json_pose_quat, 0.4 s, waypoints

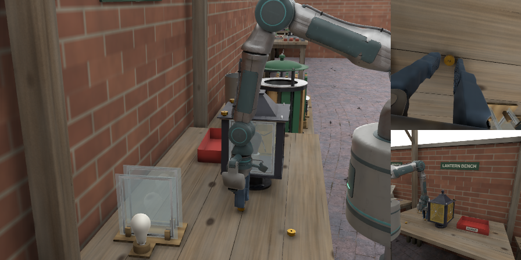R 503 5 35, 1 0 -100, 2 100 0, 33. Base. Camera 166 1273 684, 35 -89 -29, -93 -36 -1
{"arm": {"position": [0.503, 0.005, 0.035], "rotation": [0.003, 0.008, 1.000, -0.001], "gripper": 0.033}, "base": [0.000, 0.000, 0.000]}

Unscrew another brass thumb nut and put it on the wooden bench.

{"arm": {"position": [0.507, -0.004, 0.135], "rotation": [0.004, 0.267, 0.964, 0.001]}}
